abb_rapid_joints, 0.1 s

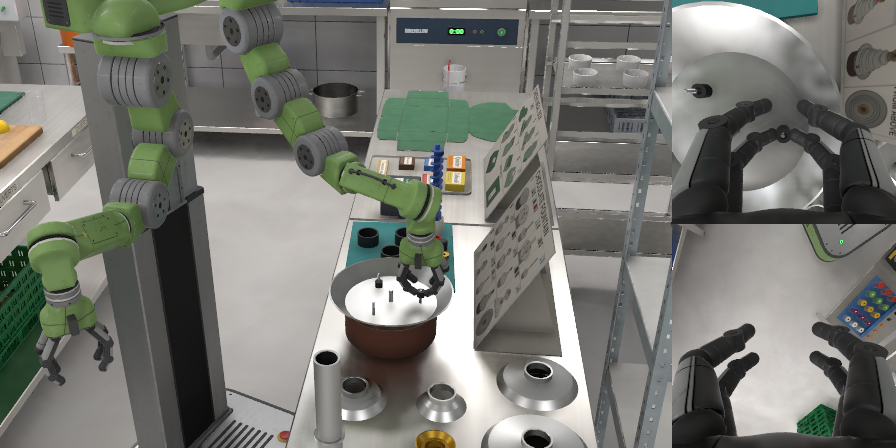R joints 75 -29 73 66 125 141 -8, 174 -546 196, 0 0 -100, 53 85 0, 60, tips 18 -38 147, 18 38 147, -18 38 147, -18 -38 147. L joints -19 34 8 52 33 -128 -101, 576 84 127, -7 25 -96, 96 27 0, 25, tips 18 20 147, 18 -20 147, -18 -14 145, -18 14 146. Torso joints 838. Base. Camera 1198 -1354 1149, -44 76 -48, 87 49 -3
T_ROB_R: MoveAbsJ [75.2,-29.1,72.8,66.0,124.9,141.5,-8.4], vmax, fine, tool0;
T_ROB_R: g_MoveTo 59.6;
T_ROB_R: Set_thumb [18.4,-37.8,146.5];
T_ROB_R: Set_index [18.4,37.8,146.6];
T_ROB_R: Set_middle [-18.4,37.8,146.6];
T_ROB_R: Set_ring [-18.4,-37.8,146.6];
T_ROB_L: MoveAbsJ [-19.0,34.0,8.4,51.8,33.1,-128.4,-101.1], vmax, fine, tool0;
T_ROB_L: g_MoveTo 24.9;
T_ROB_L: Set_thumb [18.4,20.5,146.6];
T_ROB_L: Set_index [18.4,-20.5,146.5];
T_ROB_L: Set_middle [-18.4,-13.8,145.1];
T_ROB_L: Set_ring [-18.4,13.5,145.5];
Set_torso [837.9];
Set_base [0.0,0.0,0.0];

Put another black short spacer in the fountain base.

T_ROB_R: g_MoveTo 59.7;
T_ROB_R: Set_thumb [18.4,-37.7,146.5];
T_ROB_R: Set_index [18.4,38.4,146.6];
T_ROB_R: Set_middle [-18.4,38.4,146.6];
T_ROB_R: Set_ring [-18.4,-38.4,146.6];
T_ROB_L: MoveAbsJ [-19.0,34.4,7.6,51.2,32.1,-126.8,-101.9], vmax, fine, tool0;
T_ROB_L: g_MoveTo 24.6;
T_ROB_L: Set_thumb [18.4,20.6,146.9];
T_ROB_L: Set_index [18.4,-20.2,147.0];
T_ROB_L: Set_middle [-18.4,2.8,137.6];
T_ROB_L: Set_ring [-18.4,-3.2,137.8];
